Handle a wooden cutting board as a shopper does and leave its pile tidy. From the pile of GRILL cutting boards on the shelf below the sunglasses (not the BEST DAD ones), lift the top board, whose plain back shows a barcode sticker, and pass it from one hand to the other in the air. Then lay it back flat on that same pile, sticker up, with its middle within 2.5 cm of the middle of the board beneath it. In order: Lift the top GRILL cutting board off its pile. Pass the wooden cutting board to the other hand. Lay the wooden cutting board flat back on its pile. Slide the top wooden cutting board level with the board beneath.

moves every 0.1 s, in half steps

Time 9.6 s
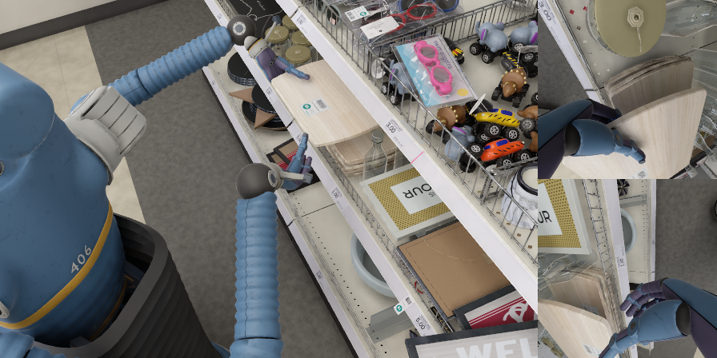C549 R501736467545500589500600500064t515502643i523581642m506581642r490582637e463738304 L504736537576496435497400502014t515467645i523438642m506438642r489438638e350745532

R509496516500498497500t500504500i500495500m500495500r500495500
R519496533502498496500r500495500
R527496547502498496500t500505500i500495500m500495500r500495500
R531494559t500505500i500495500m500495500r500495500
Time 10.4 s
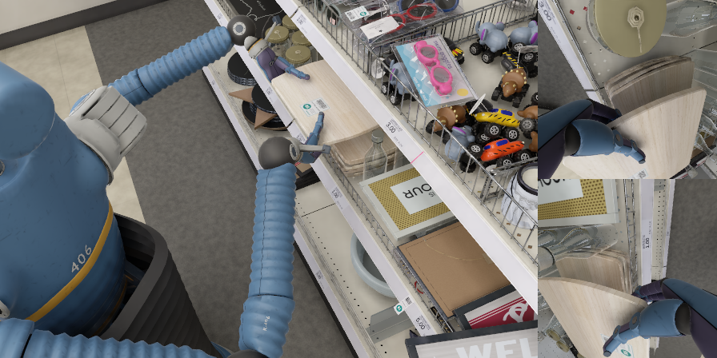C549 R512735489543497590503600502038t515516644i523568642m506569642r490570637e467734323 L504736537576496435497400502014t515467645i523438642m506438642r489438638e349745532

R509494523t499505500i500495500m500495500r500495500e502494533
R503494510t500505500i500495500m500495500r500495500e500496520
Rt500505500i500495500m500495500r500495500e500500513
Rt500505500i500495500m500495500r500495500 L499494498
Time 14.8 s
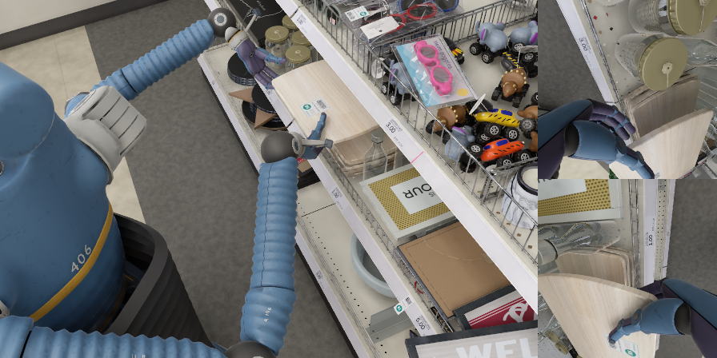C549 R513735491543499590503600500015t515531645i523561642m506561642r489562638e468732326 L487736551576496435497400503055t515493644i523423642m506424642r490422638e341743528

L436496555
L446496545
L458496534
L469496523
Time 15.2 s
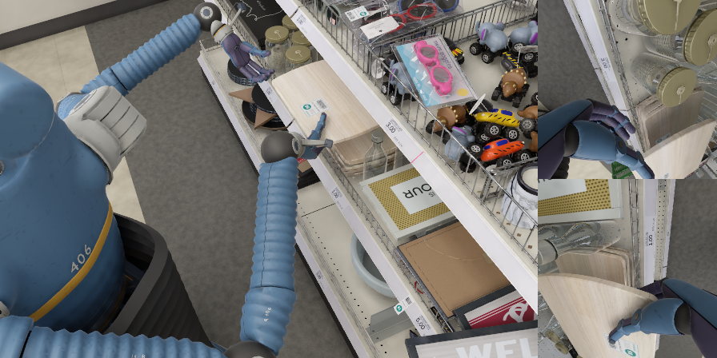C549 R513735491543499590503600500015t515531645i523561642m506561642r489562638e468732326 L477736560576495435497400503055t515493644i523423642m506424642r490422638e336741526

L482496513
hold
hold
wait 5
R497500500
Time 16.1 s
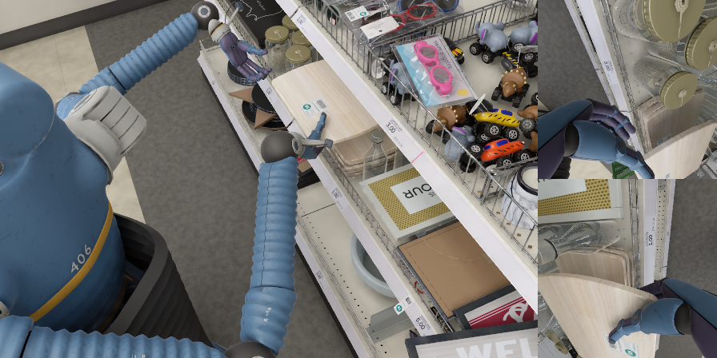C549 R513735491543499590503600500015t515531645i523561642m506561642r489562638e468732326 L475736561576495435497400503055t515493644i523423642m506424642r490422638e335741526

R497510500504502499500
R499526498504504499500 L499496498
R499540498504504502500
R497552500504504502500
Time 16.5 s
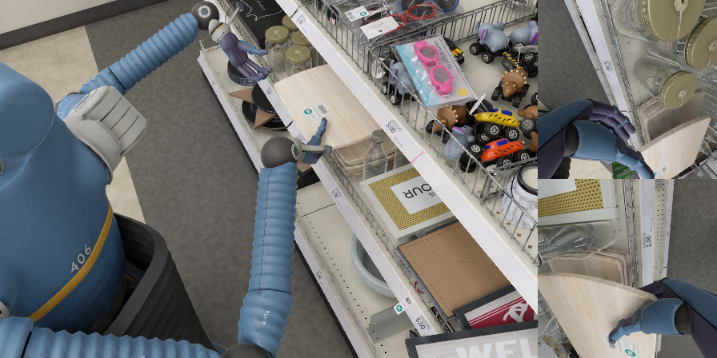C549 R513741491545499589502600500015t515531645i523561642m506561642r489562638e465736327 L476736561576495435497400503055t515493644i523423642m506424642r490422638e335741526

R497556500504504502500
R497552500504504502500e482532509
R497540500
R496526501504502499500
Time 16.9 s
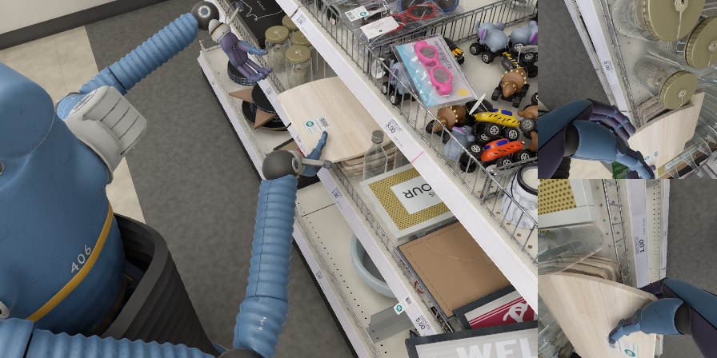C549 R513753491547500588500600500015t515531645i523561642m506561642r489561638e462742327 L476736561576495435497400503055t515493644i523423642m506424642r490422638e335741526

R497514500
R499504498
R499500498
hold
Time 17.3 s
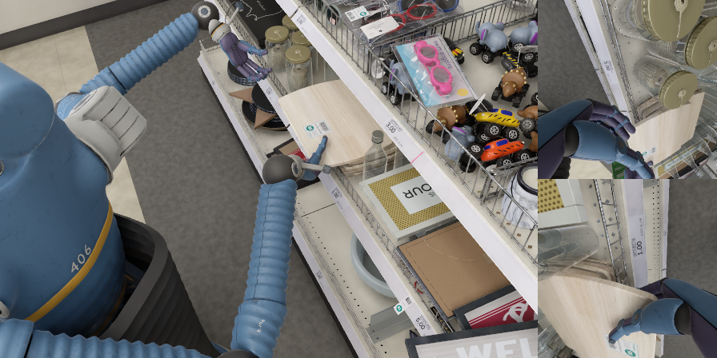C549 R514756491548500588500600501015t515531645i523561642m506561642r489561638e461744327 L476736561576495435497400503055t515493644i523423642m506424642r490422638e335741526

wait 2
R497494500t500508499i499493498m499496498r500497499
Rt500501500i500499500m500499500r500499500
Rt500499500i500501500m500501500r500501500
R497494500503500500500
Rt500499500i500500499m500500499r500501500
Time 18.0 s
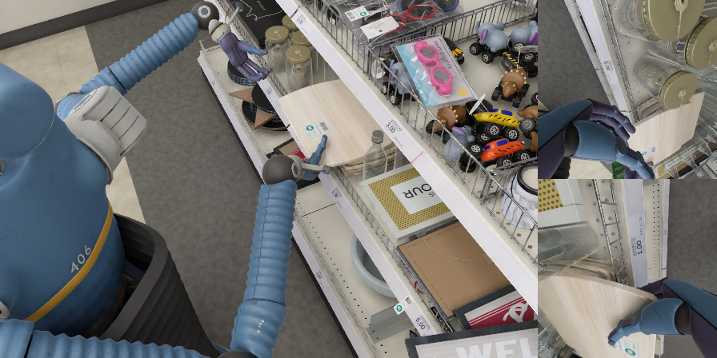C549 R513756491548499588500600502019t515529645i524564643m506564643r489564638e461744327 L476736561576495435497400503055t515493644i523423642m506424642r490422638e335741526

R497496500i500500499m500500499
Rt500494500i500504499m500504499r500504499
Rt500487500i499508500m500508500r500506499
Rt500484499i499511500m500512500r500511499
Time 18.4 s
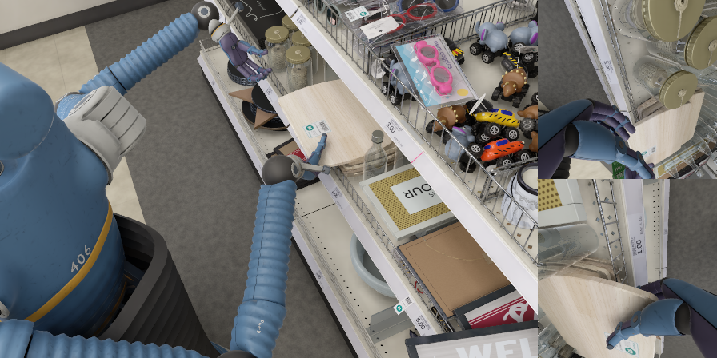C549 R513756491548498588500600502034t515521645i523569642m506570642r489569637e460744327 L476736561576495435497400503055t515493644i523423642m506424642r490422638e335741526

Rt500484498i500510500m500511500r500511500
Rt500486498i500510500m500510500r500511500
Rt500488498i500510500m500508500r500509500
Ri500511500m500505500r500505500
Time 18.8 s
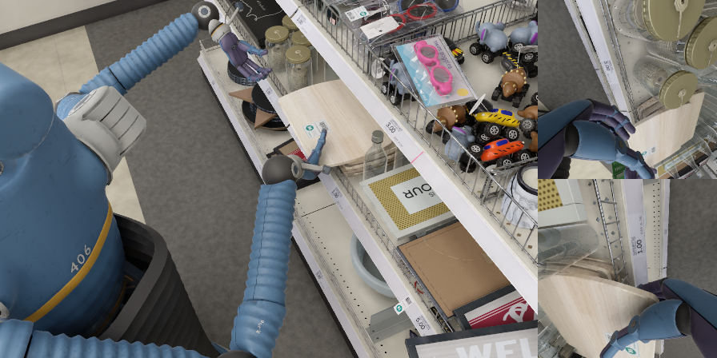C549 R513756491548498588500600502060t515504643i523576641m506582642r489582637e460744327 L476736561576495435497400503055t515493644i523423642m506424642r490422638e335741526

Ri500512500m500501500
Ri500513501
Ri500514501
Ri501516501
R498502497i501517501
R496502498i501518501
Ri501518500
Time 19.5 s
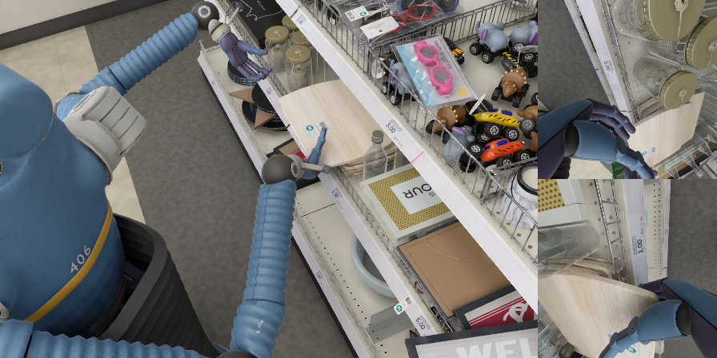C549 R513755491548498588500600502063t515502643i523578642m506582642r489583637e461744327 L475736561576495435497400503055t515493644i523423642m506424642r490422638e335741526

R492504496i500519500
R484504495i500520500
R472504493i501519500
R458498494i501501500
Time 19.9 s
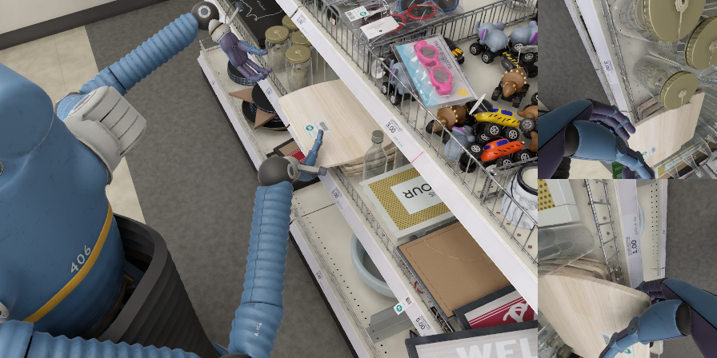C549 R510756490548498588500600502072t515502643i523597642m506582642r489583637e460746327 L476736561576495435497400503055t515493644i523423642m506424642r490422638e335741526

R443496490i500488500
R432496488i500485500e486522491
R428494491503500500500e484522492
R434492494504498502500i500495500e474532499
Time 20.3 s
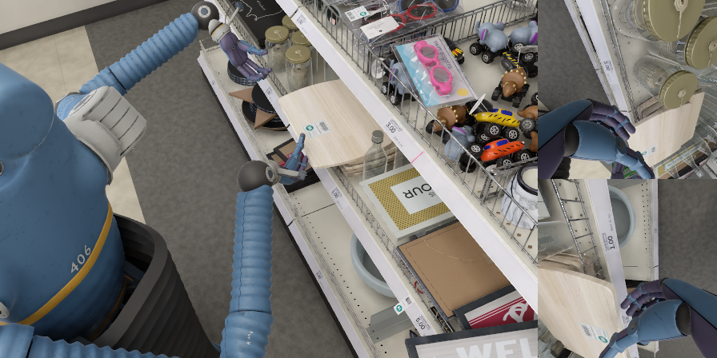C549 R497756488548498588499600503065t515502643i523584642m506582642r489583637e456751324 L476736561576495435497400503055t515493644i523423642m506424642r490422638e335741526

R446488505508496504500e458554511
R462484516516494508500e454556519
R476480525523492511500
R490474530527490513500
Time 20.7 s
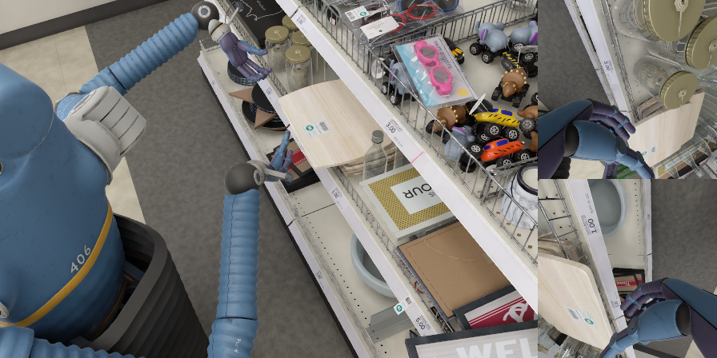C549 R488753491544491589493599513065t515502643i523582642m506582642r489583637e448760325 L475736561576495435497400503055t515493644i523423642m506424642r490422638e335741526

R503478530528490514500
R512482526527490513500
R520488520524492512500
R532494513520492510500
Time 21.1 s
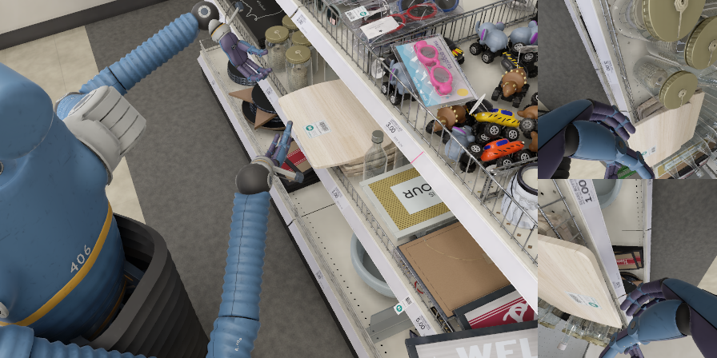C549 R490749497540479589482593531065t515502643i523582642m506582642r489583637e447762328 L476736561576495435497400503055t515493644i523423642m506424642r490422638e335741526

R540498510516494508500
R543500508514494505500
R543500508511496504500e532460506
R543498508508498504500
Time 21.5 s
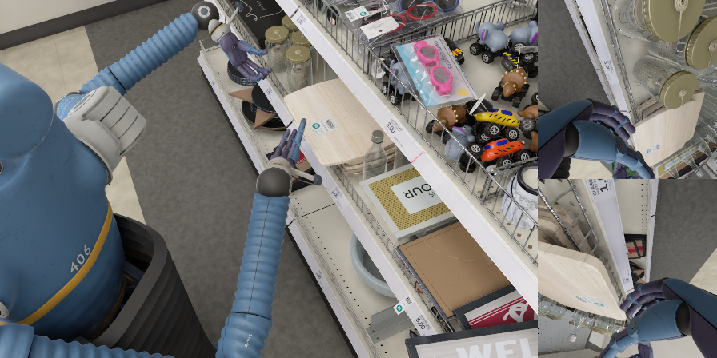C549 R499749499538471588476589539065t515502643i523582642m506582642r489583637e452756327 L475736561576495435497400503055t515493644i523423642m506424642r490422638e335741526

R542498509507498502500
R542498509
R539496509
R532496509500500500500
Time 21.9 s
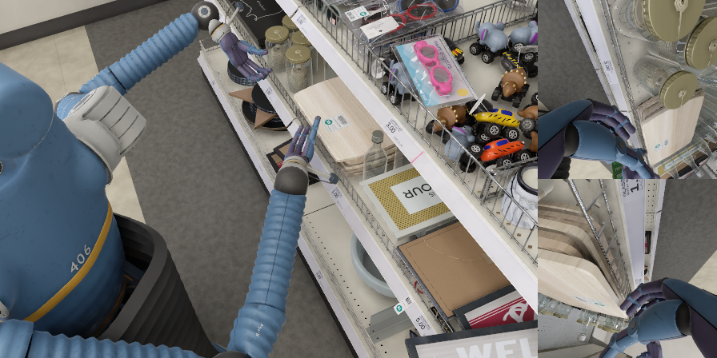C549 R508749502537469588474587542065t515502643i523582642m506582642r489583637e458748329 L476736561576495435497400503055t515493644i523423642m506424642r490422638e335741526

R523496508
R516496505
R507496502
hold
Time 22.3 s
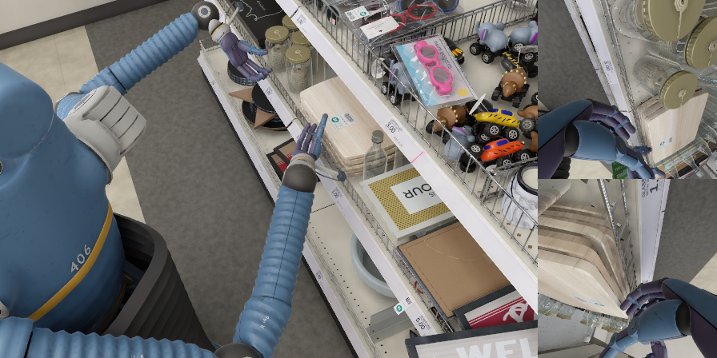C549 R512749503537469588474587542065t515502643i523582642m506582642r489583637e460744331 L476736561576495435497400503055t515493644i523423642m506424642r490422638e335741526

hold
Ri500500501
hold
Ri500501500
Ri500500499
hold
R497498500
hold
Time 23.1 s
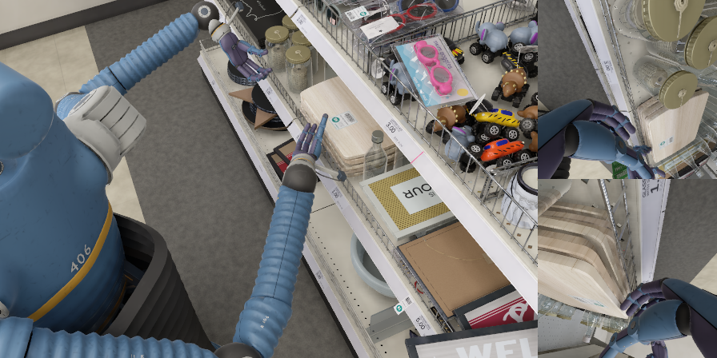C549 R512750503537469588474587542064t515502643i523582642m506582642r489583637e460745331 L476736561576495435497400503055t515493644i523423642m506424642r490422638e335741526

R497496500
hold
Rt500497499i500501500m500501500r500501500
R489494496t500494499i500505500m500504500r500504500
R478494491
R467492482e489518486
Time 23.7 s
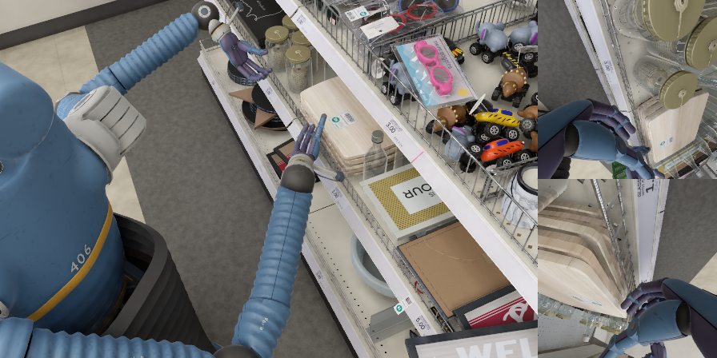C549 R511749502537469588474587542072t515498642i523586642m506585642r489586637e459746330 L476736561576495435497400503055t515493644i523423642m506424642r490422638e335741526

R454488472e484528475
R443484457e474540462
R438480444e469544451
R439478431e468540439
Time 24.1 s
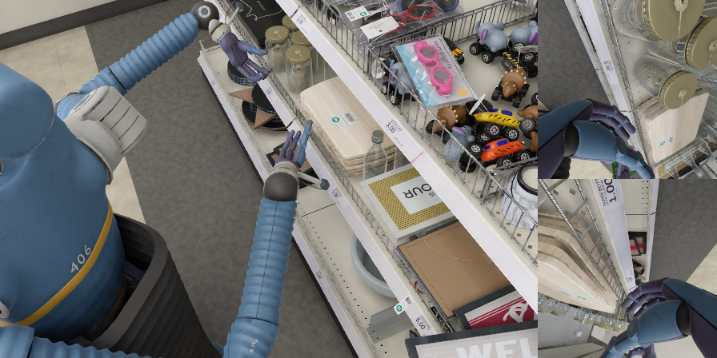C549 R500747494537469588474587542075t515497642i523586642m506586642r489587637e454754321 L476736561576495435497400503055t515493644i523423642m506424642r490422638e335741526

R442476426e470534435
R450478432e474526442
R457480442e479518451
R469486458
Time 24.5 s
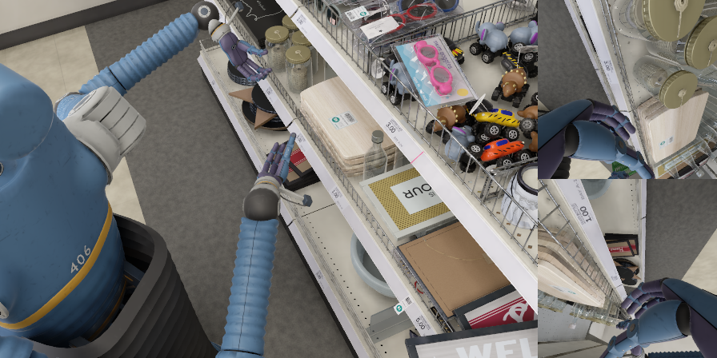C549 R489743479538470588474587542075t515497642i523586642m506586642r489587637e448761307 L475736561576495435497400503055t515493644i523423642m506424642r490422638e335741526

R481490474
R489494488
hold
hold
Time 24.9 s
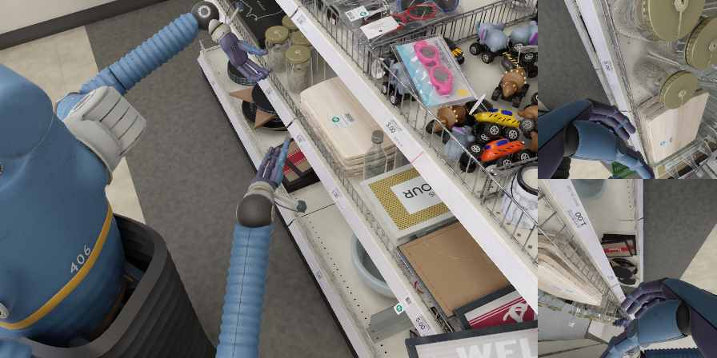C549 R487742476537469588474587542075t515497642i523586642m506586642r489587637e446762304 L476736561576495435497400503055t515493644i523423642m506424642r490422638e335741526

hold
hold
hold
hold
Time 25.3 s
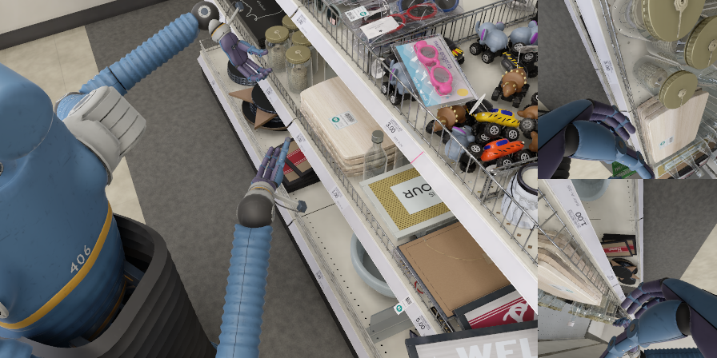C549 R487742476537469588474587542075t515497642i523586642m506586642r489587637e446762304 L476736561576495435497400503055t515493644i523423642m506424642r490422638e335741526

hold
hold
hold
hold
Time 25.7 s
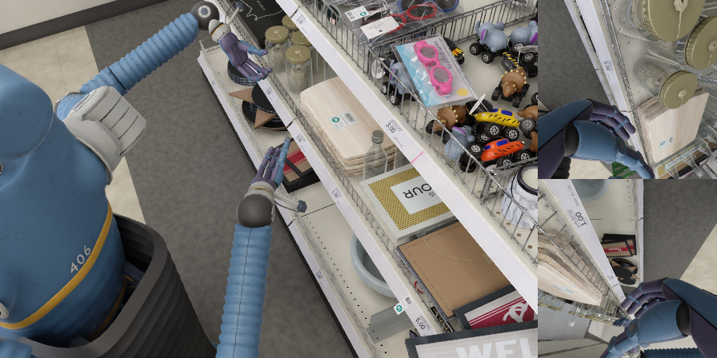C549 R487742476537469588474587542075t515497642i523586642m506586642r489587637e446762304 L476736561576495435497400503055t515493644i523423642m506424642r490422638e335741526

done
